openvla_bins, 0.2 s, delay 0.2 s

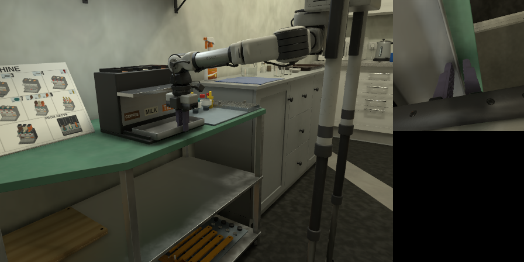R -48 -14 1048, 3 96 29, 78 16 -60, 16. Base. Camera 1103, -3 -96 -27

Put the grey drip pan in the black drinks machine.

122 127 132 135 125 138 38 128 128 128
